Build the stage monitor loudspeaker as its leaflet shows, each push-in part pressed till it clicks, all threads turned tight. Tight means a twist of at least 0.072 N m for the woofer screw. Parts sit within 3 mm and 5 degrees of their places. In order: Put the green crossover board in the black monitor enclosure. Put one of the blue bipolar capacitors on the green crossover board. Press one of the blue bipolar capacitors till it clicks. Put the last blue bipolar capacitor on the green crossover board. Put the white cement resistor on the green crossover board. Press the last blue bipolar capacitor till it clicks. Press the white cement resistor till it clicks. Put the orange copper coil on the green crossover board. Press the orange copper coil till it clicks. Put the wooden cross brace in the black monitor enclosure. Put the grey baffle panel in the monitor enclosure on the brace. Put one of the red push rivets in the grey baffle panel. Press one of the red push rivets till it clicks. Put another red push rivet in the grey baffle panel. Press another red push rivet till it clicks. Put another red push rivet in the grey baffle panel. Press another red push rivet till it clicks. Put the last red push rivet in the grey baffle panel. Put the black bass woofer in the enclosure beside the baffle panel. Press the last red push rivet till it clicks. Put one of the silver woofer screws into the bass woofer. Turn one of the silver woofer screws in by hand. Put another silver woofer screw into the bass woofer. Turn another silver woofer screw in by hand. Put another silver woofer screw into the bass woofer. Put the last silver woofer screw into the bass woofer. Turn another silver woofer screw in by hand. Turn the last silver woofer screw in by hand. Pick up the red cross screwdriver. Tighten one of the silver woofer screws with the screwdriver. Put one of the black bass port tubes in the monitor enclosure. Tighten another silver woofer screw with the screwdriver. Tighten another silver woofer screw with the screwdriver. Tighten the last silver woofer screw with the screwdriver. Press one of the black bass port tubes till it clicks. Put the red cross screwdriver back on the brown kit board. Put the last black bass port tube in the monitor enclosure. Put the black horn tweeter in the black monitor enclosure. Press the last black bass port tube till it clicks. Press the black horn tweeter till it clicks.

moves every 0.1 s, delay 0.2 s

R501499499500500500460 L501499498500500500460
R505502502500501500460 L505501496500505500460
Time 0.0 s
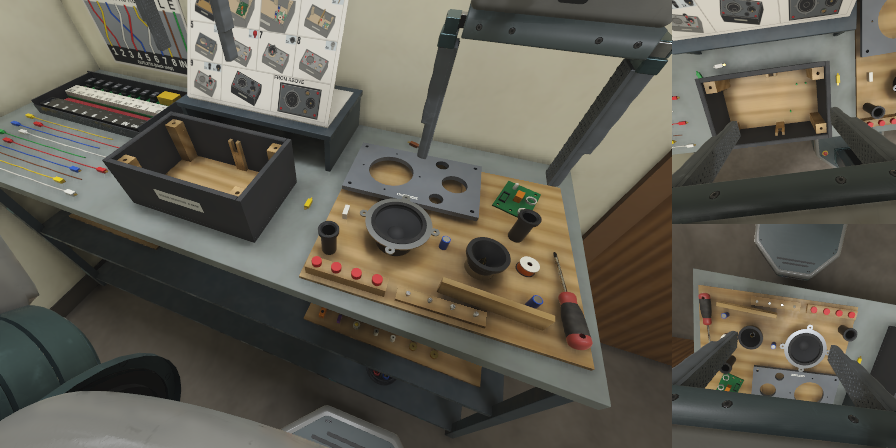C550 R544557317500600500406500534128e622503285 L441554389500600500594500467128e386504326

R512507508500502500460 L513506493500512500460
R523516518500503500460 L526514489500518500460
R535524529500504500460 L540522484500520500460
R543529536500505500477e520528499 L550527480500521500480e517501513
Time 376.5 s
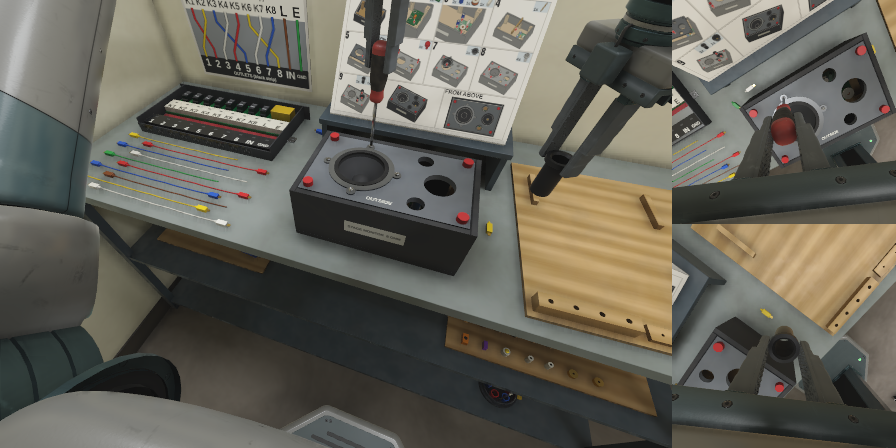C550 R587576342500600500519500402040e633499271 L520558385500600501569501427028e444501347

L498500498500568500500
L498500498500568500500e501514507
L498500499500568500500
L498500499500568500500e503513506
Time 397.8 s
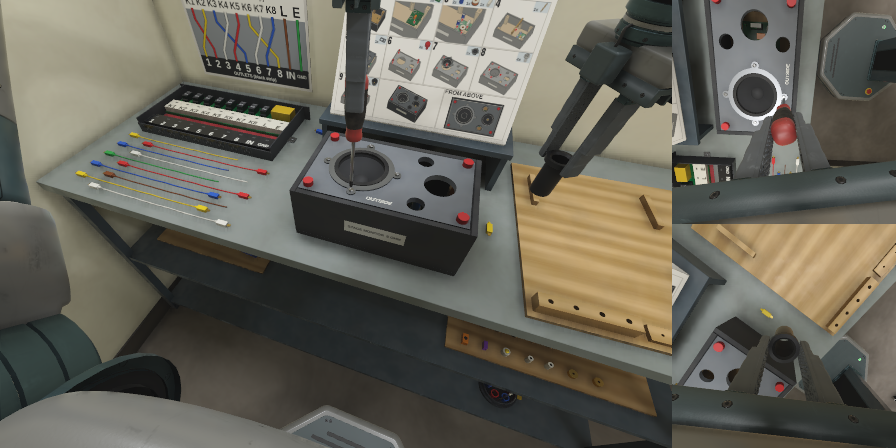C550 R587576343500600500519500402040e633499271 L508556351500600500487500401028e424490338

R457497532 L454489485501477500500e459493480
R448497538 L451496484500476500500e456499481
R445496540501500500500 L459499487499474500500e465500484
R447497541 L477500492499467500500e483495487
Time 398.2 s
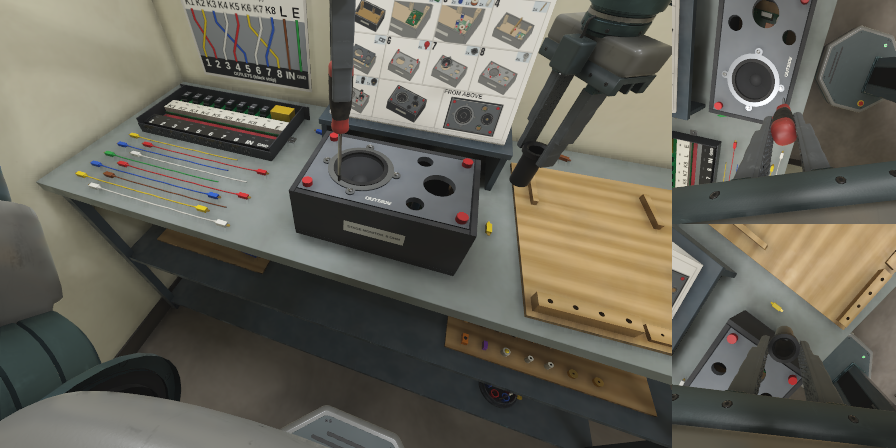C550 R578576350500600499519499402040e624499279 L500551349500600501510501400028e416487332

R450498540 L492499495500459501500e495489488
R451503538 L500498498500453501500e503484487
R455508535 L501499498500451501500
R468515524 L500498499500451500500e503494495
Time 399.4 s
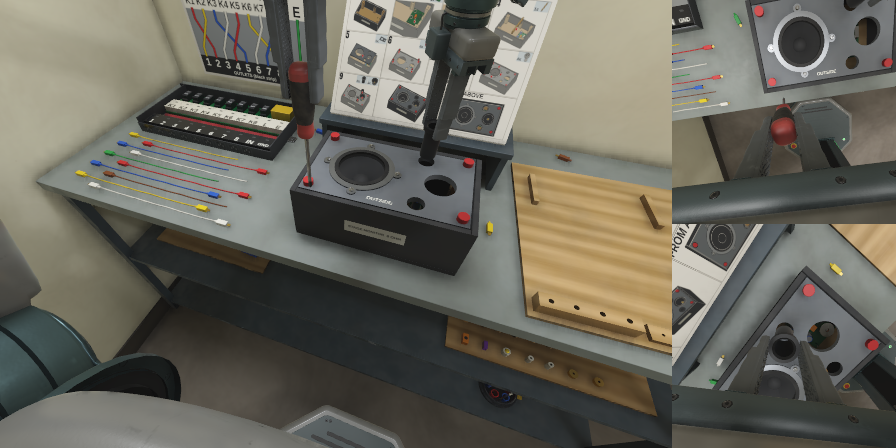C550 R547582374500600500519500402040e594506303 L490551345500600500594500467028e409480322

R502499498
R503499497 L502498498
hold
hold
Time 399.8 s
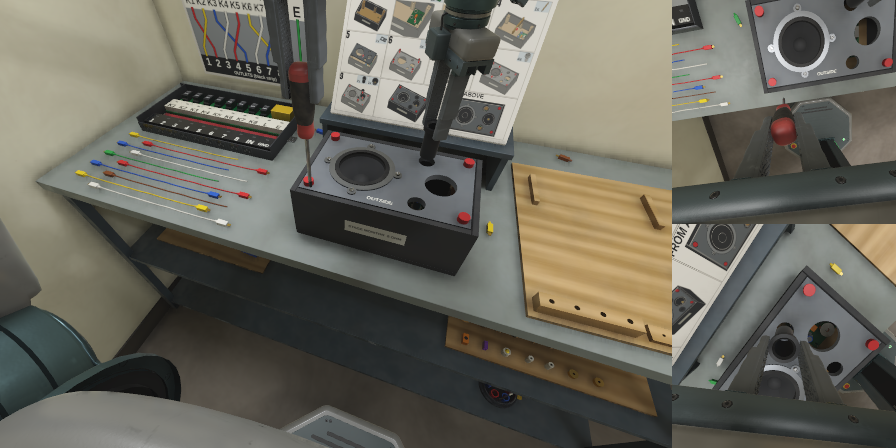C550 R547582374500600500519500402040e595506303 L490551345500600500594500466028e409480322

L501499498
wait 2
R500504499
R501508499
R501511499
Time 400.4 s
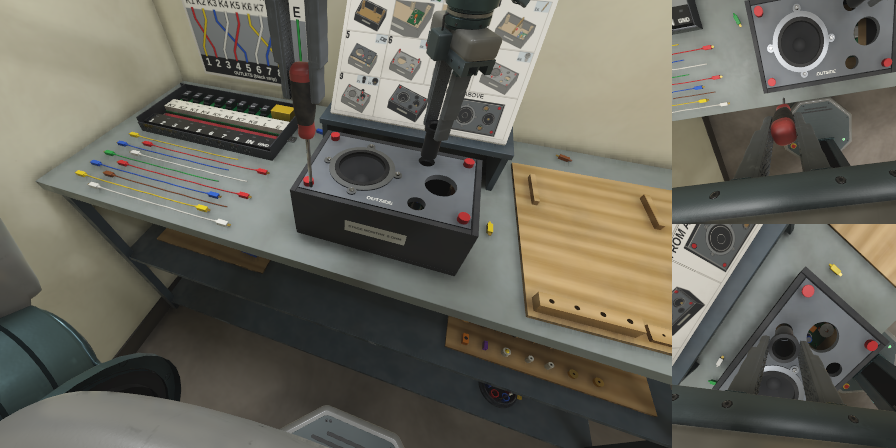C550 R548582374500600500519500402040e595506303 L491551345500600500594500466028e409480322

R501509498
R501507498
R501506498
hold
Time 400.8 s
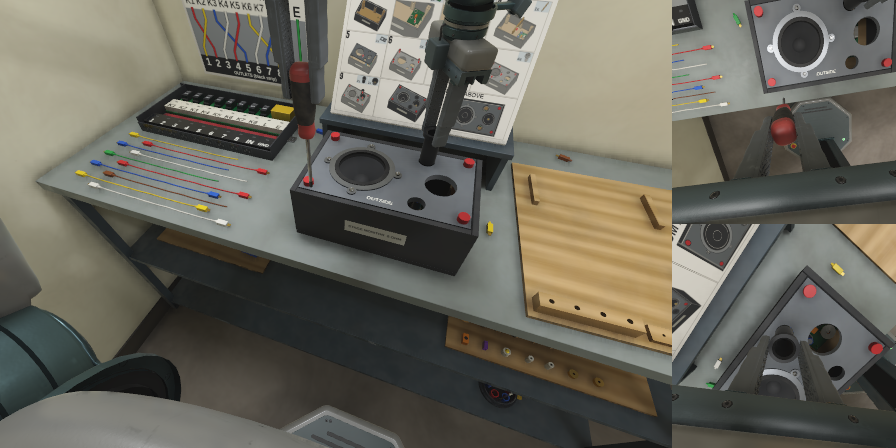C550 R548586374500600500519500402040e595507303 L491551345500600500594500466028e409480322

hold
hold
hold
R500506499
R500514499
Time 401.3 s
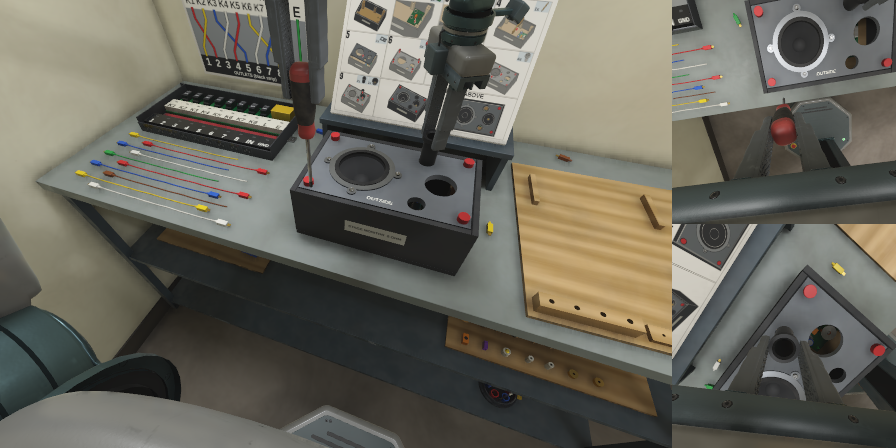C550 R548587374500600500519500402040e596508304 L491551345500600500594500466028e409480322

R500525499
R501530498
R501527498
R501519498
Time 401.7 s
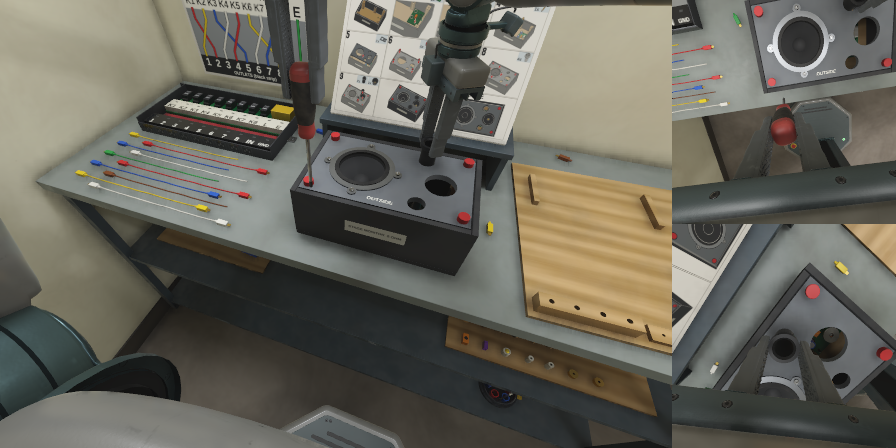C550 R548593374500600500519500402040e596510305 L491551345500600500594500466028e409480322

R500509499
R500504498500500500510
hold
hold
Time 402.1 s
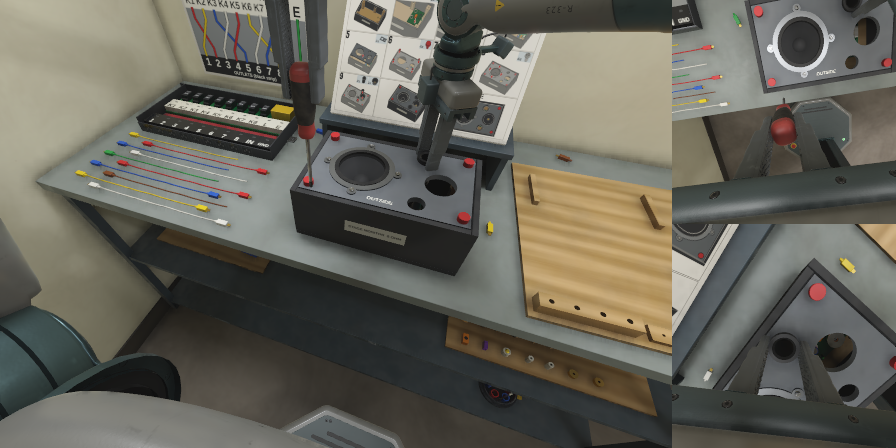C550 R548599374500600500519500402040e597514306 L491551345500600500594500466028e409480322

hold
R501500499
R501497499
R501493499
R501490498
R500488498
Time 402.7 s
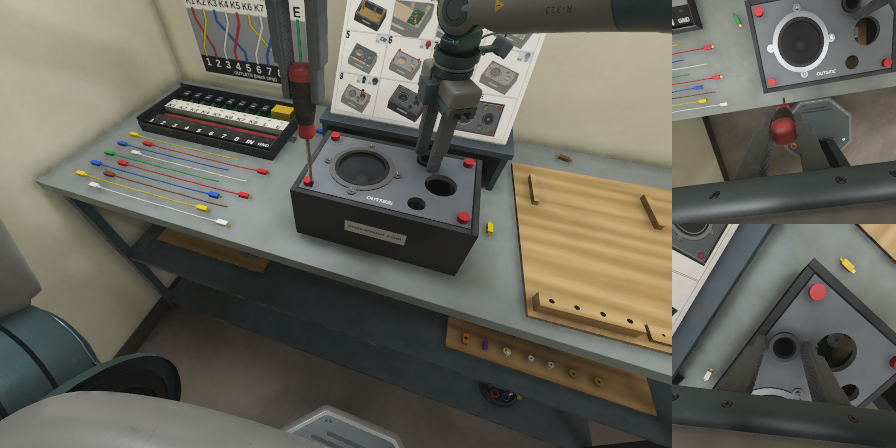C550 R548599374500600500519500402050e597514306 L491551345500600500594500466028e409480322

hold
hold
hold
R501499499500500500473
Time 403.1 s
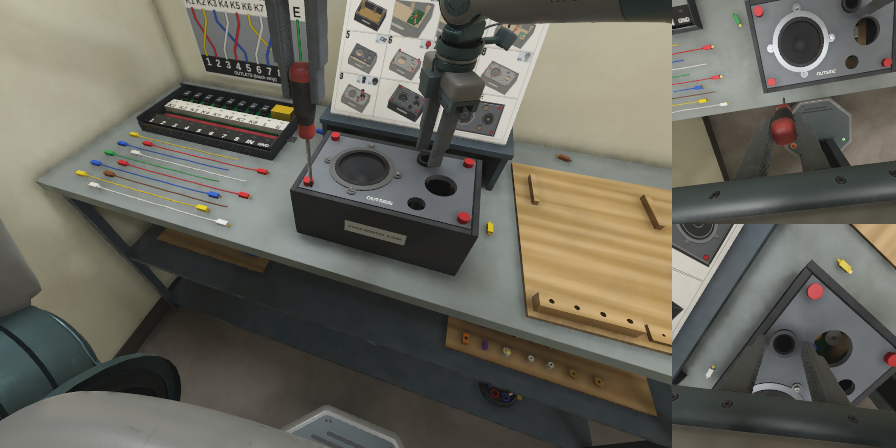C550 R548596374500600500519500402050e597512306 L491551345500600500594500466028e409480322

hold
hold
hold
hold
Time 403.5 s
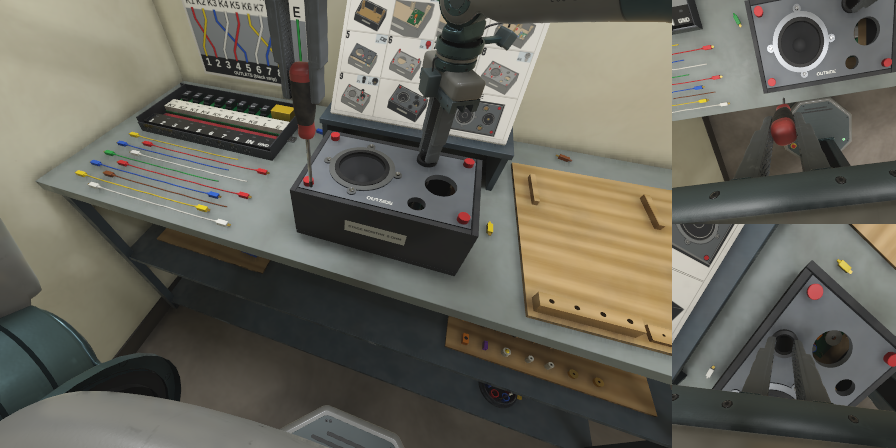C550 R548596374500600500519500402023e597512306 L491551345500600500594500466028e409480322

R500502499
R500505499
R501508499
R501509498
R501512498
R501515498
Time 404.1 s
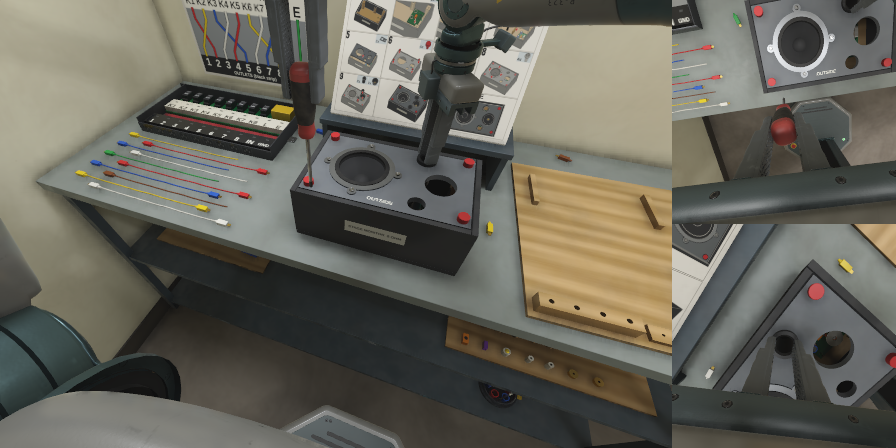C550 R548597374500600500519500402023e597513306 L491551345500600500594500466028e409480322

R501517498
R501519498
hold
R501519498
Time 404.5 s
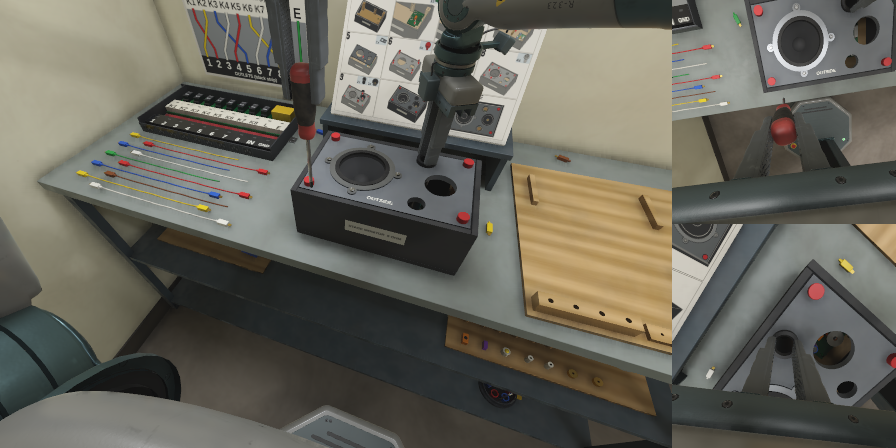C550 R548598375500600501519500402023e597514307 L491551346500600500594500466028e409480323

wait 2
R501510498
R501500498500500501500
R500481495502501507500
R500461491505502514500
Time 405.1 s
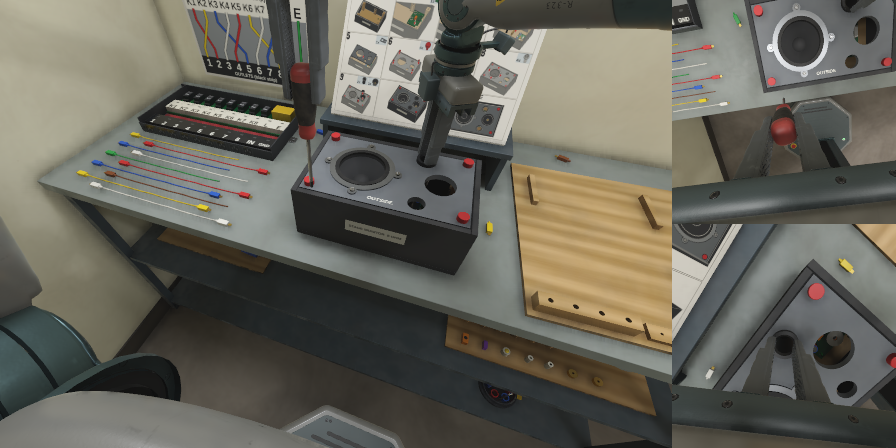C550 R548598375500600500519500402023e597514307 L491551346500600500594500466028e410480324

R503447479507502519500e550480465
R507447467508502520526 L502497495
R510454458507502520500 L509500497499500496500
R511459455506502521500 L520502498497500492500
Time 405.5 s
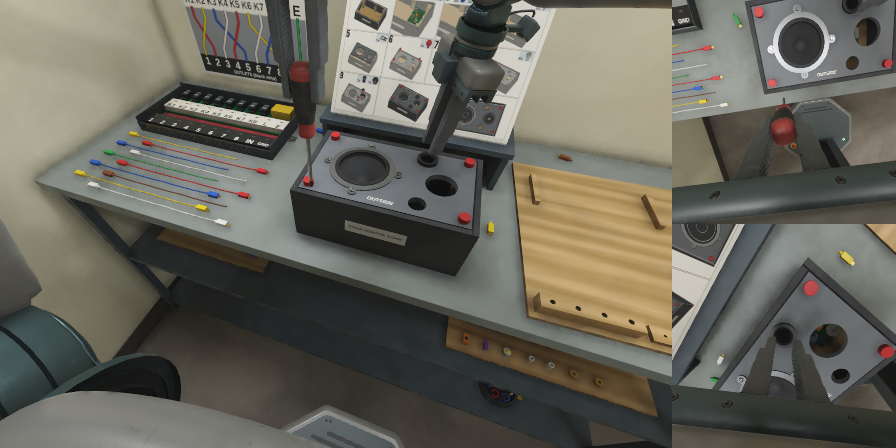C550 R548590372490599503518505402023e607509299 L491551345500600499594500466028e409480321

R512462454506502521500 L537505499495500486500
R512463453506502521500 L552506498494500482500e509515520
R512462452506502521500 L561507497493500479500e512518523
R511463453505502521500 L565507497492500478500e514520524
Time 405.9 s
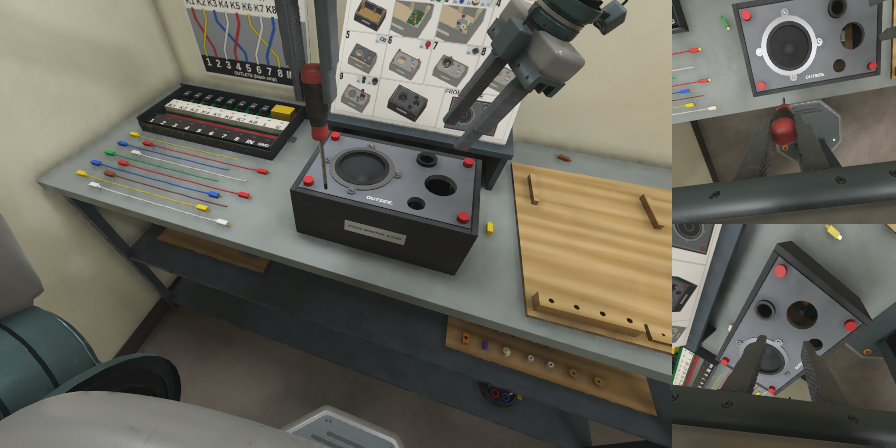C550 R551573357464592514511519402049e629507281 L497552345508600497594491467028e409482325

R509468461505502521500 L565506497492500477500e514523526
R505476473503503521500 L565506498492500477500e515526527
R502486485495510517500 L562509496492500477500e513530527
R500494494486517513500 L558513495492500477500e512533527
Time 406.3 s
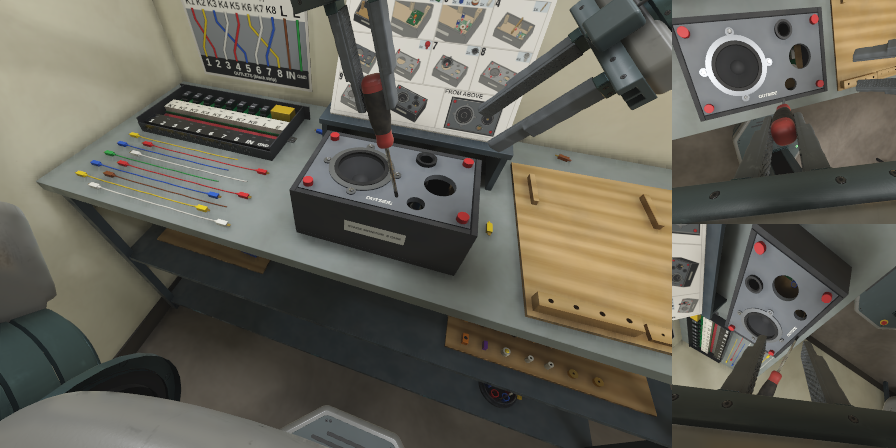C550 R555560342443579522503528404049e647512261 L519554345533594488588465468028e414489333

R499498498479523510500 L544515494493500480500
R498499499478524509500 L528514493495500484500
R499499498484517506500 L513509494
R499499498
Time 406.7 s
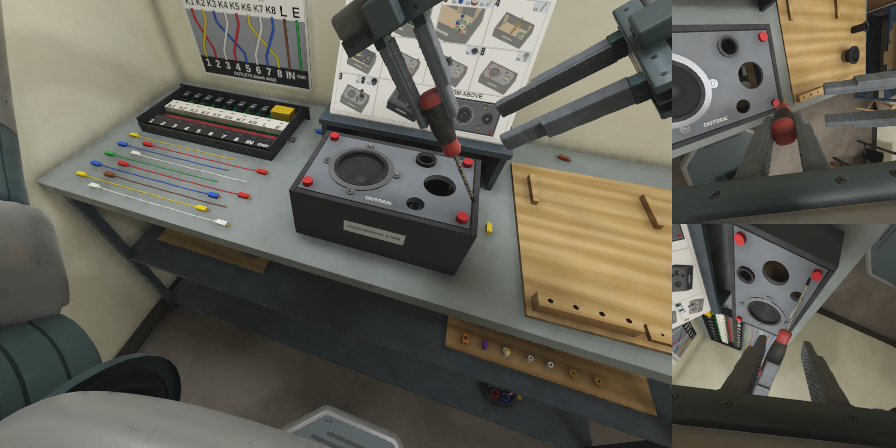C550 R556557338433571524481515403049e652516254 L539559344556580480576441473028e418499341

L501500498499500499500
R500500499499500500500
hold
L499499499
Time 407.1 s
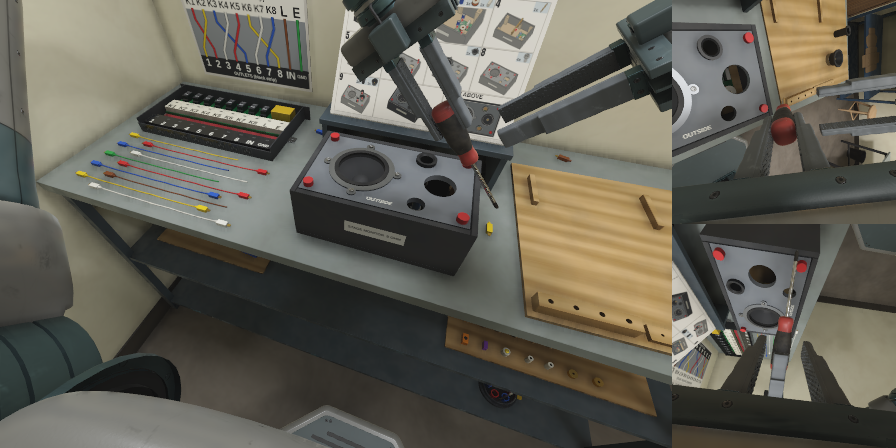C550 R556557338433570524466500406049e652514253 L543561343562575478571434475028e417503344

hold
hold
R498499499
L498499499
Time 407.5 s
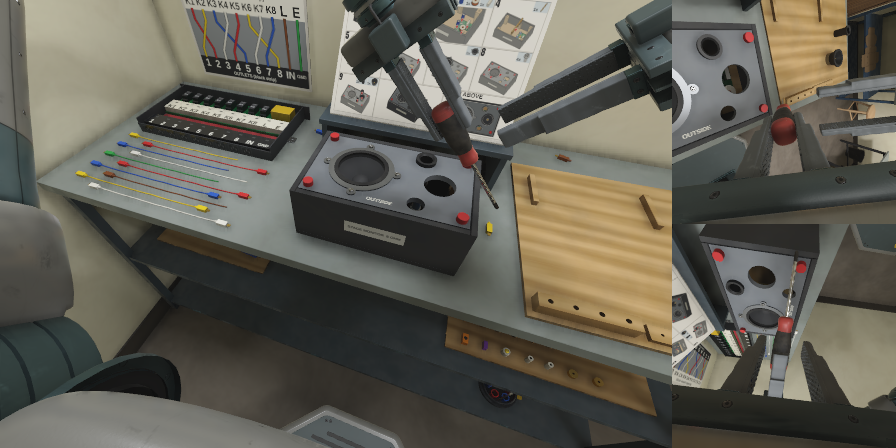C550 R556557338433571523466499406049e651514253 L543562343562575477571434475028e417503344

hold
R498499499
hold
hold
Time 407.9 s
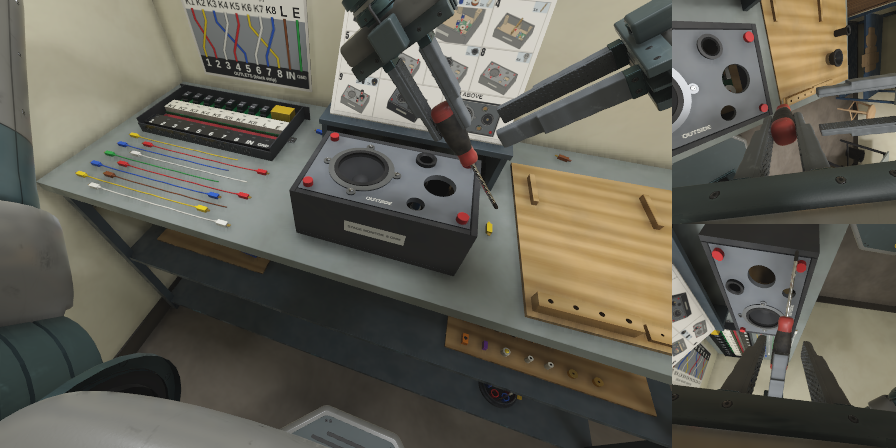C550 R556557338433571523467500406049e651514253 L542562343562575477571434475028e417503344

hold
R494506501
R488514504
R481522506
R477525507
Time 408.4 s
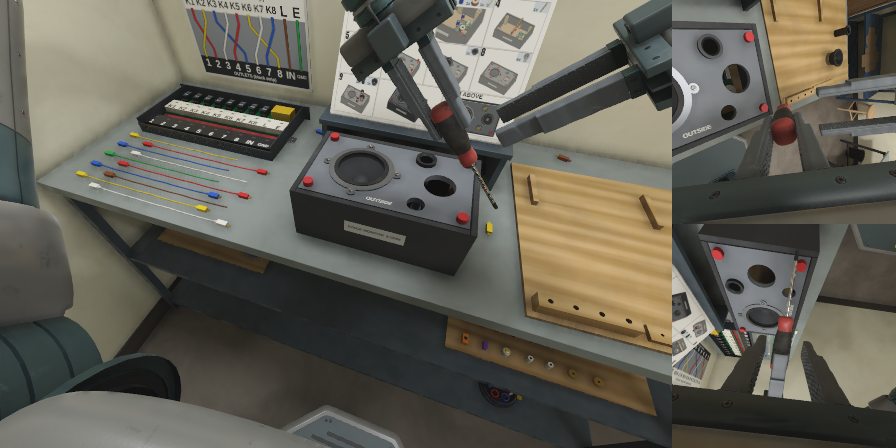C550 R555557338433571524466500406049e651513254 L542561343562575477571434475028e417503344

R477523506
R480519506
R488511503
R494506501
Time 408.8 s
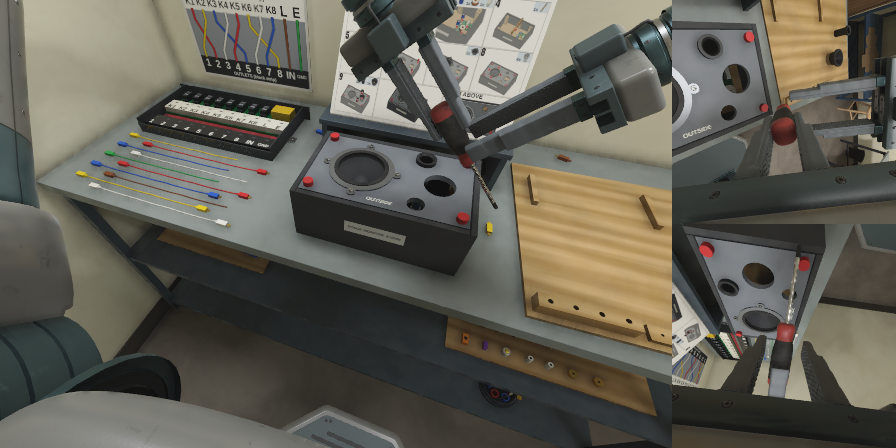C550 R548566340433571523467499406049e648514260 L542562343562575477571434475028e417503344

hold
hold
hold
R500498499500500500460
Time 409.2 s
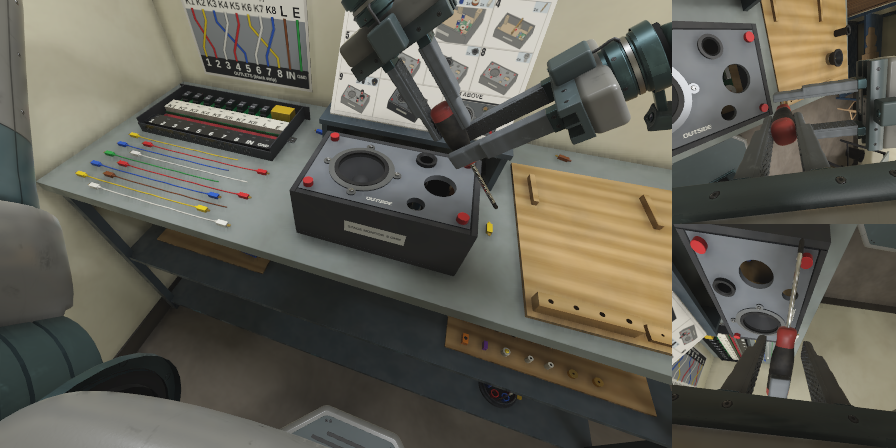C550 R545569342433571523467500406049e647515263 L542561343562575477571434475028e417503344

R500498499500500500460
R500499499500500500460
R499499499501500500490
R499499499501500500490
R499499499500500500490
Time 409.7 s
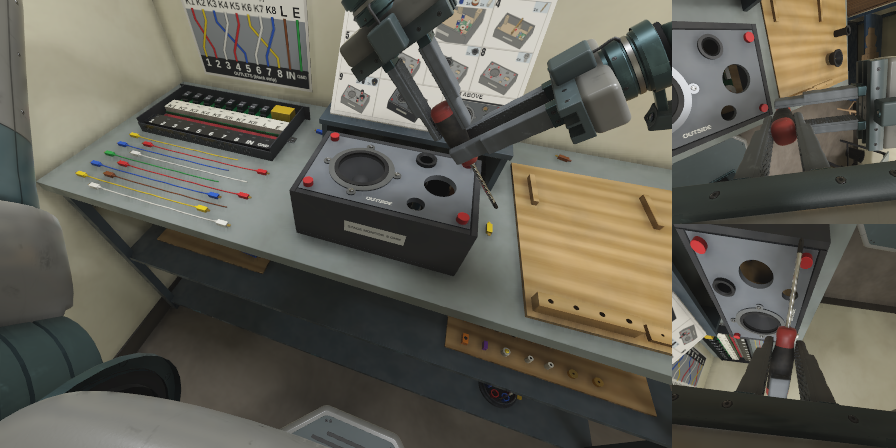C550 R545569342433571523467499406030e647515263 L542561343562575477571434475028e417503344

hold
hold
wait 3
L499499498500500500522
hold
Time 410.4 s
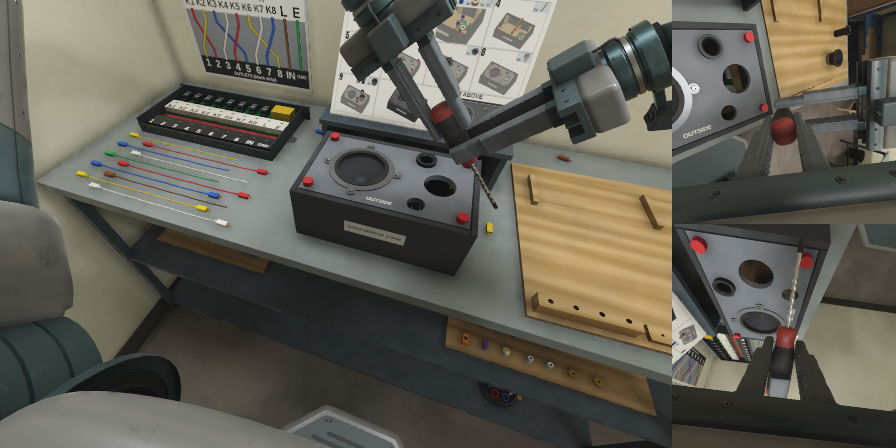C550 R545569342433571523467499406030e647515263 L542561343562575477571434475028e417503344

hold
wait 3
L494492501
L487484504501500500500
L475472509502500502500
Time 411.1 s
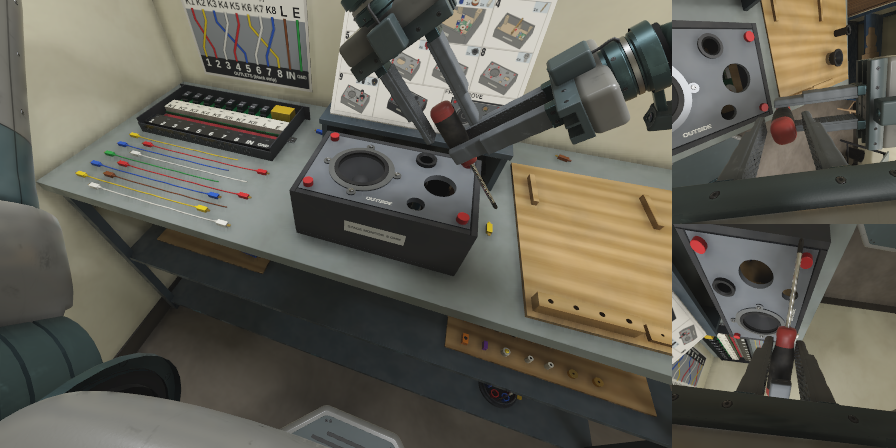C550 R545569342433571523467499406030e647515263 L542561342562575477571434475050e417503344

L465466513503500506500e484487486
L456476520504500512500e487485485
R501499499500500498500 L452495525505500516500e492487488
R506503499500498492500 L453520529506500518500e498494495
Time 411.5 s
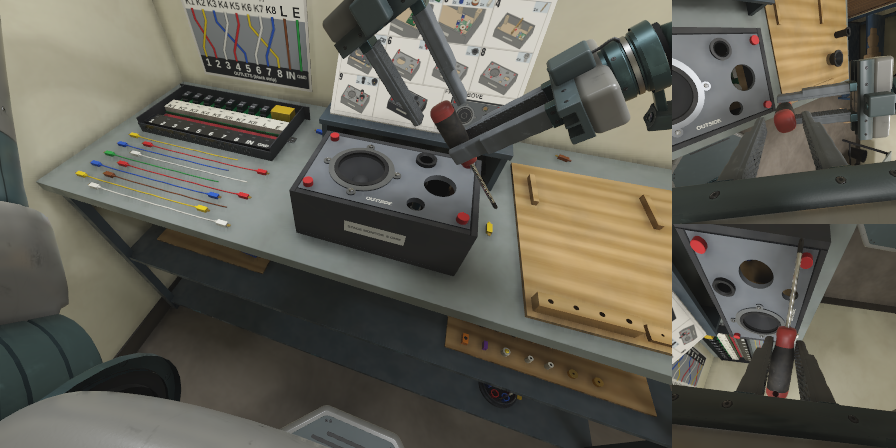C550 R545569342433571523467499406030e647515263 L535554345560577479573436474050e411501341

R512508500500495485500 L457537531507500519504e503498501
R521514501499492480500 L460548531507500519500e508501505
R531519503499492478500 L462550531507500519500e511502506
R538523503498491478500 L462549530507500519500e513503507
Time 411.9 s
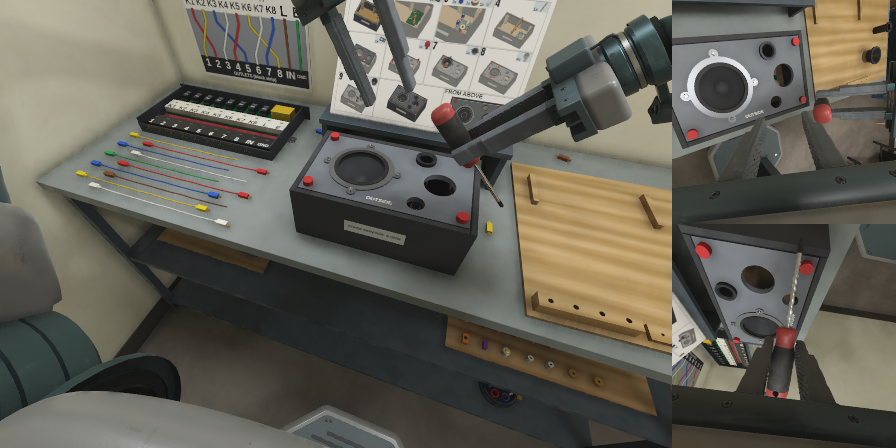C550 R547570342438576522469502405030e645512264 L519557355544588484583453470054e409498338

R543525503498491478500 L463548530508500519500e515503507
R544525503497491478500 L463547530508500519500e517504509
R544525503496491478500 L464545529507500519500e516510512
R542524503495490478500 L469537523506500516500e513515514
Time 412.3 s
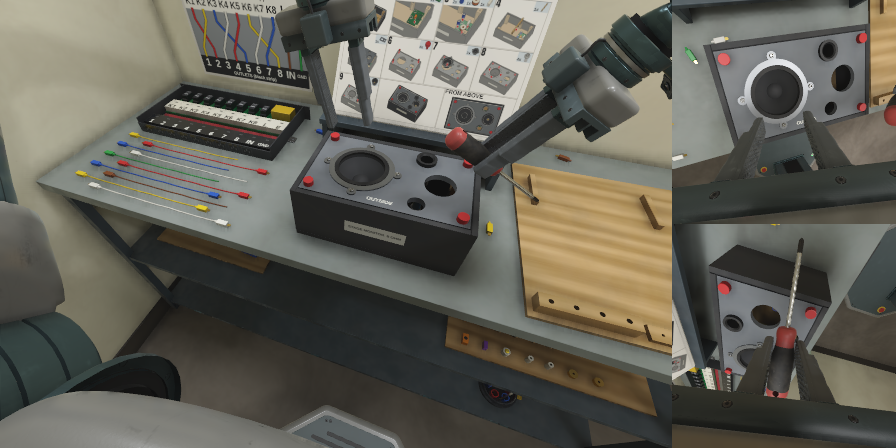C550 R559578343458590514481507402030e641507267 L506575366523597491591476467054e412499339

R539522503495490478500 L477527517505500512500e510514512
R532517502495490478500 L487514509503500507500
R523510500495490480500
R513504499496493486500 L498500499501500501500
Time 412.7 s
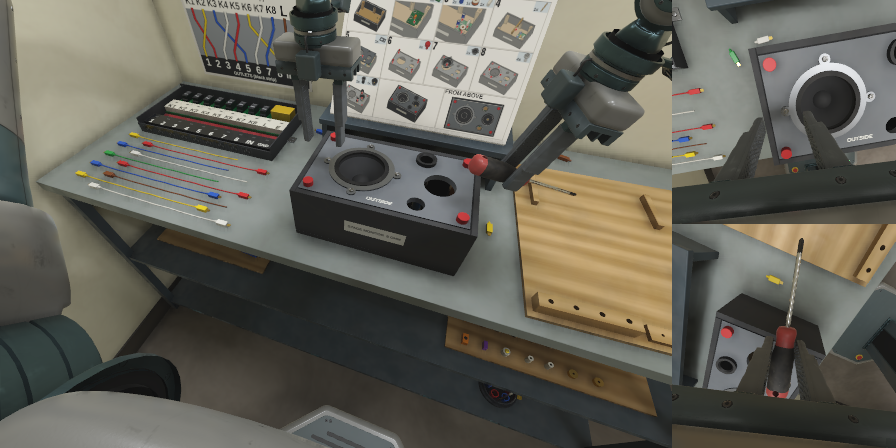C550 R574587344481598506494505400030e636505272 L495589375503600498594497466054e416503343

hold
L500499499
R501499498
hold
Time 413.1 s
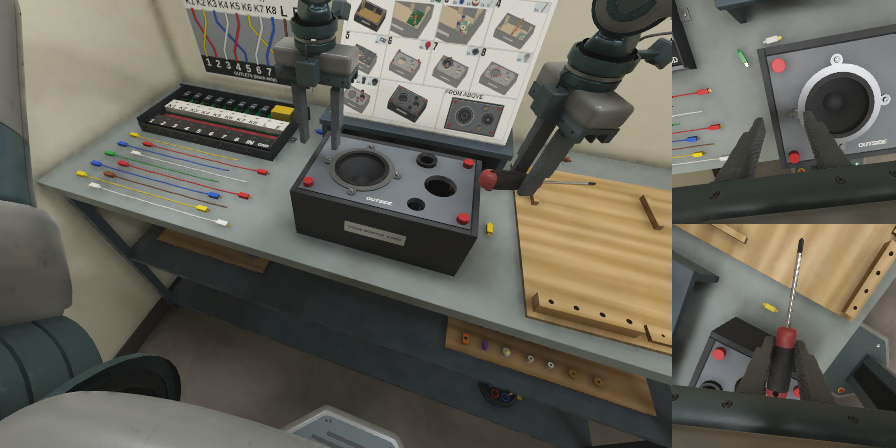C550 R580590345500600500504500400030e629502278 L493591376500600500594500466054e417503343

hold
hold
L500499499
L501499499
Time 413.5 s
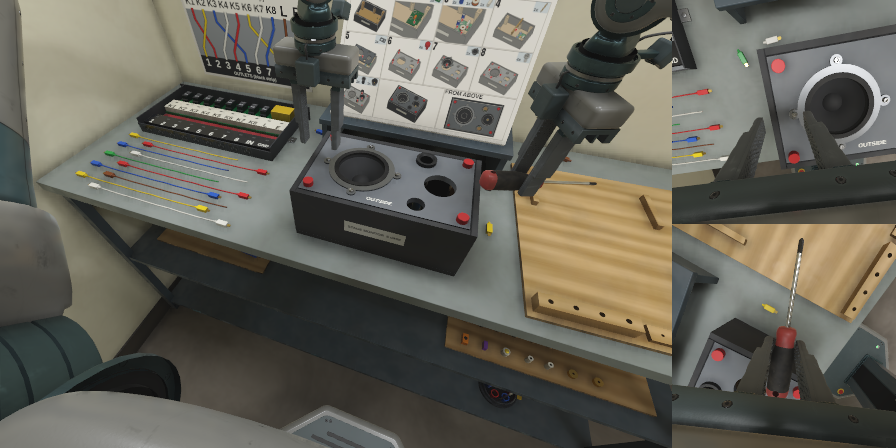C550 R580590345500600500504500400030e629502278 L493590376500600500594500466054e416503343

R500499499
hold
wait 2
B502495497
B505486492
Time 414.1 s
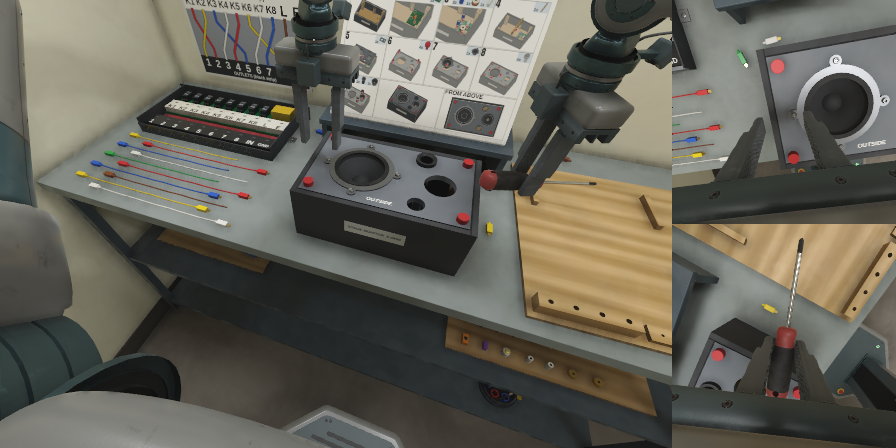C550 R580590345500600500504500400030e629502278 L494590376500600500594500466054e417503344

B508475486
B511465481
B514455475
B516448471
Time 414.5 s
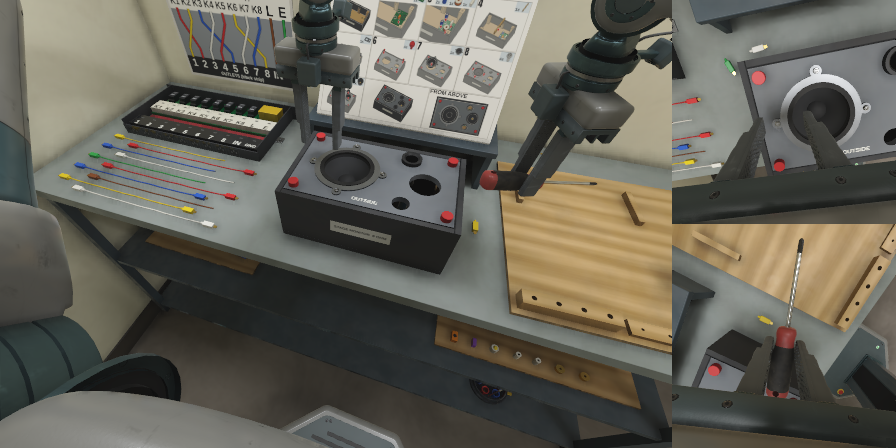C550 R581589345501600500504500400030e631502277 L494591376501600500594499466054e419503343

B517442467
B518438465
B519434463
B520433462
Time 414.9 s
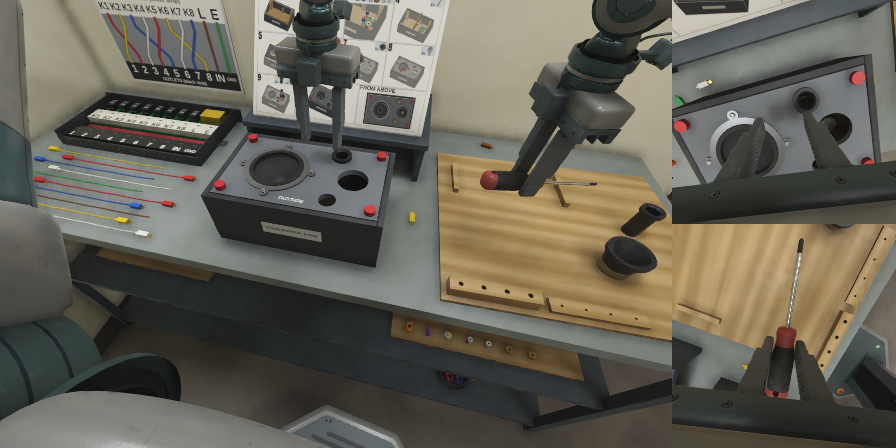C550 R581590345500600500504500400030e626502279 L494591376500600500594500466054e412503342

B520434462
L500499499 B519436464
B517440466
B516445469
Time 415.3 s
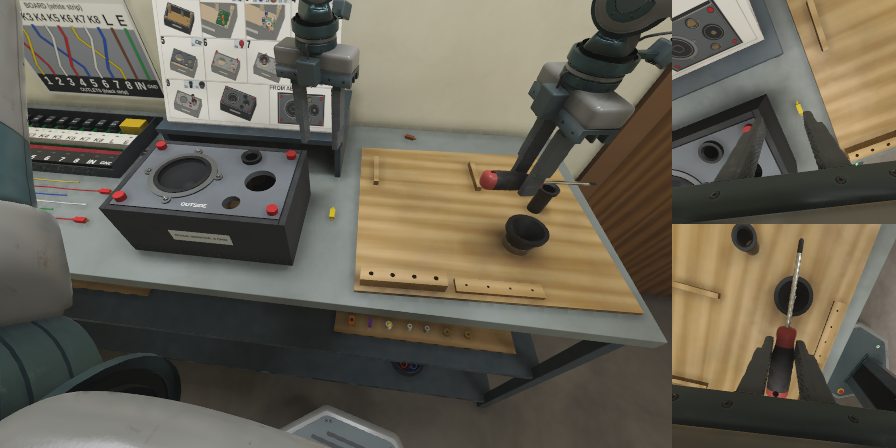C550 R580590345499600500504500400030e624502279 L493591376500600500594500466054e411503342

B514453473
B512461478
B509470483
B507480488
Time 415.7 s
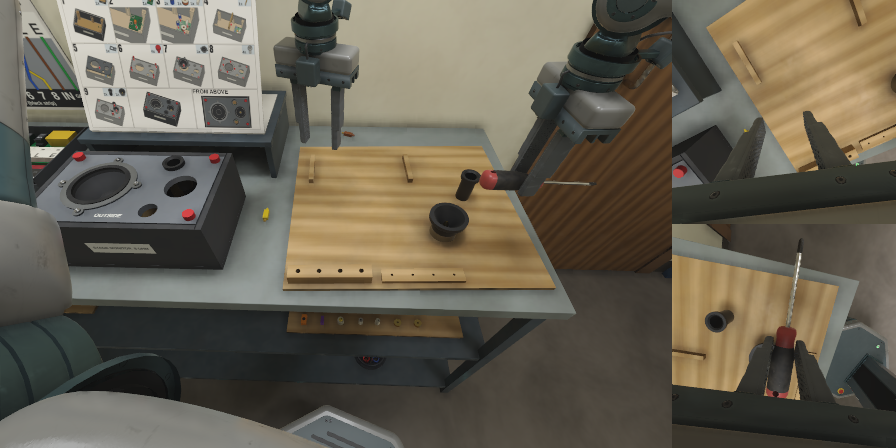C550 R580590345499600500504500400030e626502279 L493590376500600500594500466054e412503343

B503491494
hold
hold
hold
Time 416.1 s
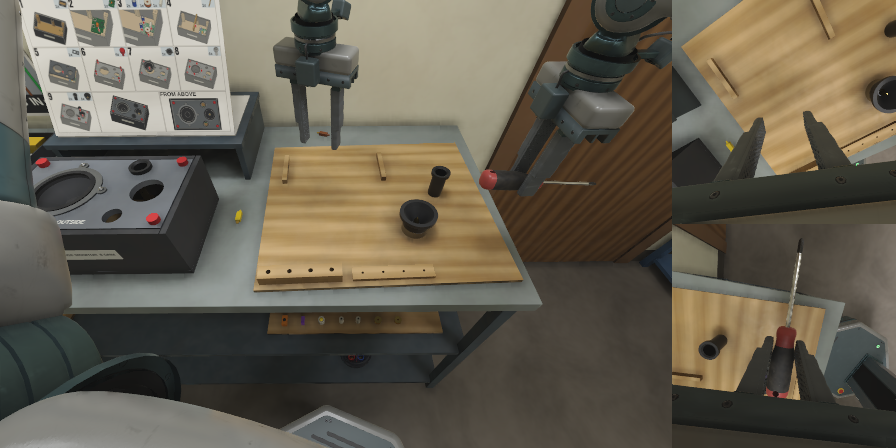C550 R580590345499600500504500400030e628502278 L493590376500600500594500466054e415503344

hold
hold
R501500499500492500500
R500500499500485500500
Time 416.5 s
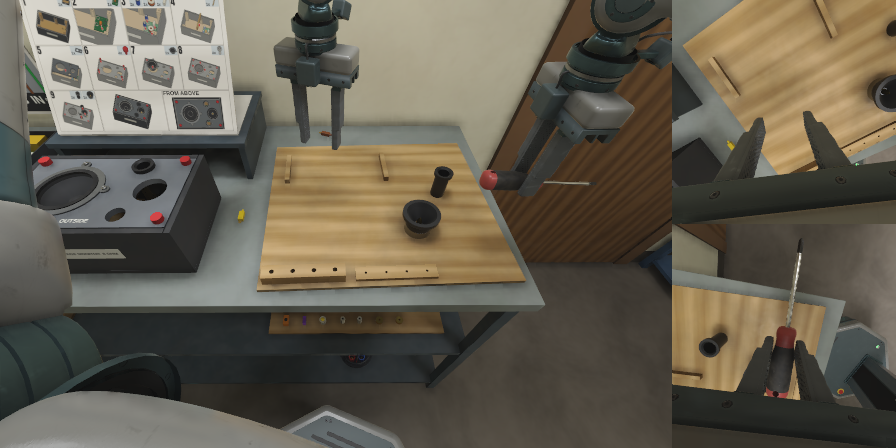C550 R580590345500600500504500400030e629502278 L493591376500600500594500466054e417503344

R500501498500479500500
R501503498500478500500
R502505498500478500500
R503506498500478500500
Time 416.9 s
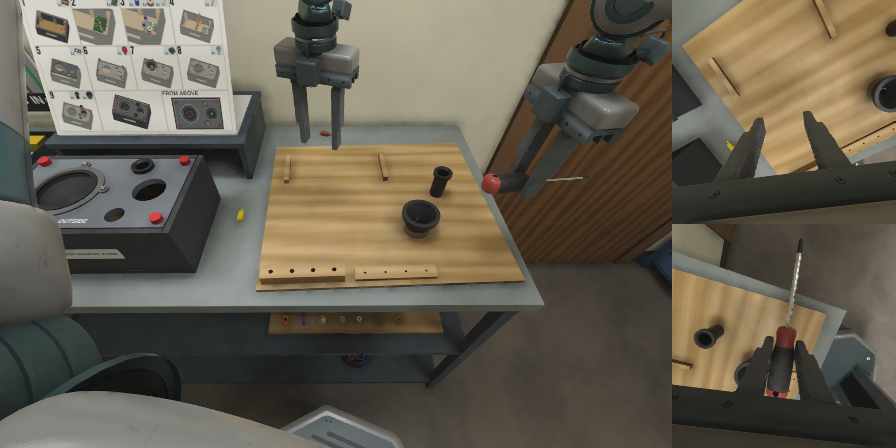C550 R580590345500600500522500402030e630504278 L493591376500600500594500466054e417503344

R503507498501478500500
R503509498501478500500
R504511498500478500500
R505512498500478500500
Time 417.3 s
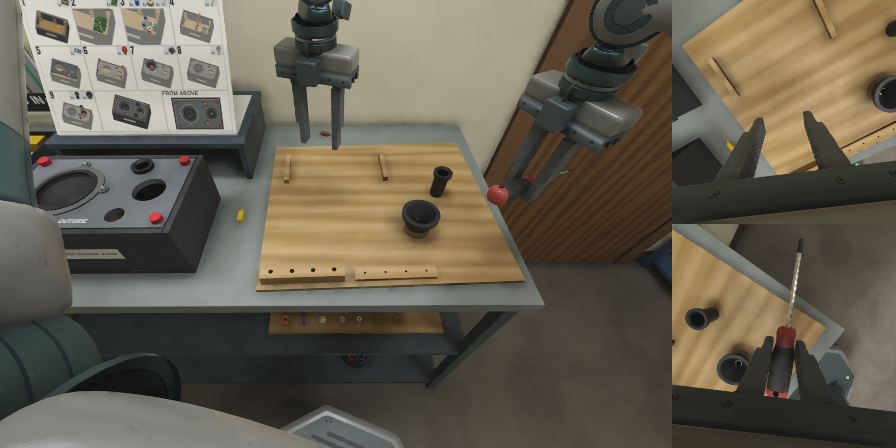C550 R581593344500600500547500412030e632507278 L493591376500600500594500466054e417503344

R506514499500478500500
R505514499501478500500
R504514498500478500500e504512503
R504514498500478500500e503511503
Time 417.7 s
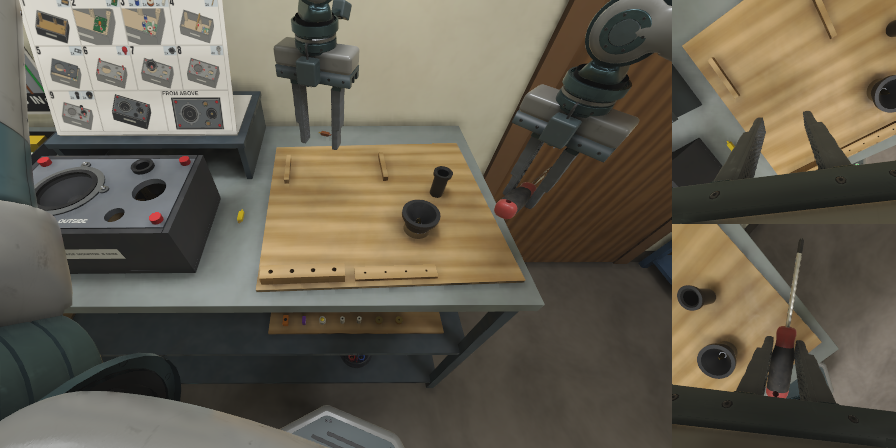C550 R583598344500600500569500428030e635512278 L493591376500600500594500466054e417503344

R503514498500478500500
R503514498500478500500
R502513499500478500500
R501511499500478500500
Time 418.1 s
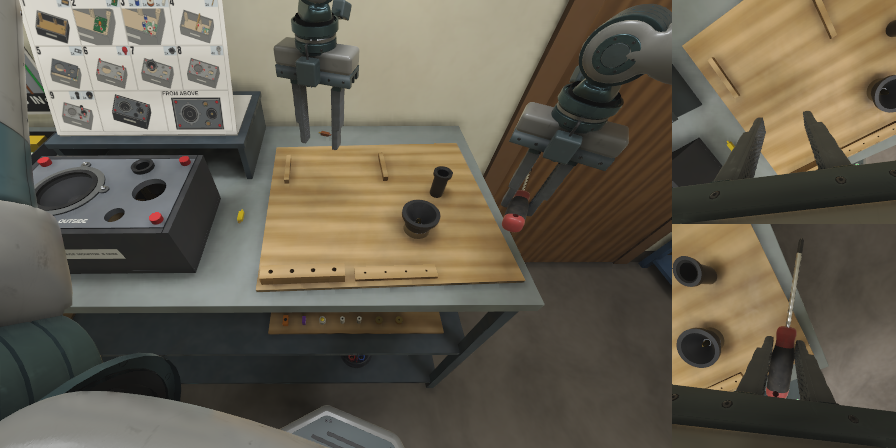C550 R584602344500600500584500446030e636516279 L493591376500600500594500466054e417504344

R500510499501479500500
R500508499501479500500
R500507498501478500500
R500505498500478500500
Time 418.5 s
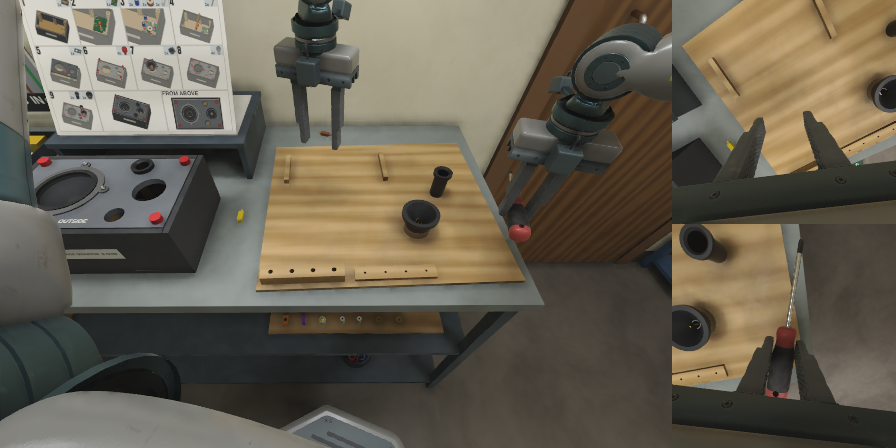C550 R585607344500600500597500474030e637520280 L493591376500600500594500466054e417503344

R500503499500478500500
R499501500500479500500
R499500499500486500500
R499500499500493500500
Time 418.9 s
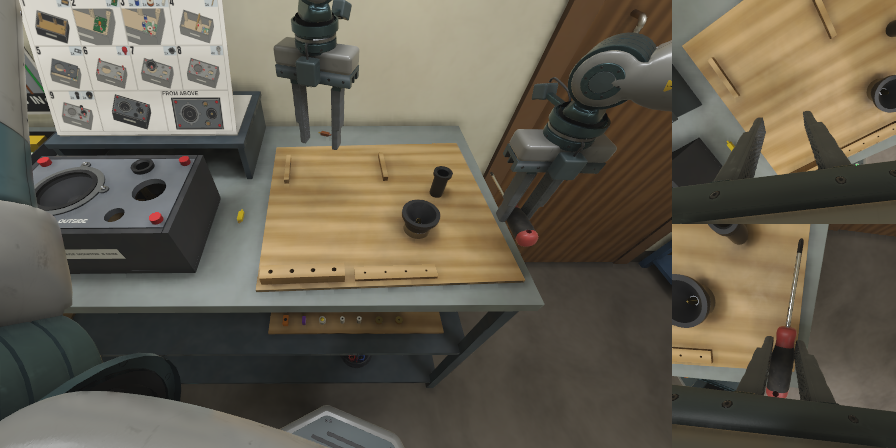C550 R585609344500600500600500501030e638523280 L493591376500600500594500466054e417503344

R500499499
hold
hold
R499508499e497501504
R498517499e497506506
